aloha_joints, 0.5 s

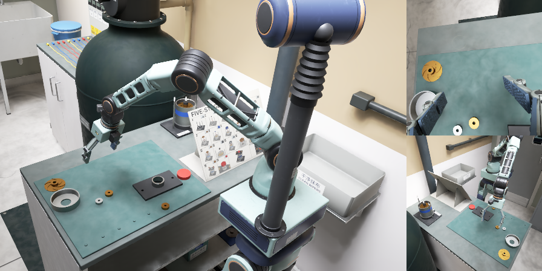R joints -55 46 -31 91 27 27 4, 595 320 144, 39 8 -92, 18 -98 -1, 114. Torso joints 447. Base. Camera -459 779 974, 61 -57 -55, -64 -76 8
[-0.953, 0.808, -0.543, 1.591, 0.480, 0.479, 0.061, 0.83, 0.447, 0.000, 0.000, 0.000]

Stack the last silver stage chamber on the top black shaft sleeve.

[-1.097, 0.957, -0.543, 1.404, 0.451, 0.520, 0.209, 0.83, 0.447, 0.000, 0.000, 0.000]
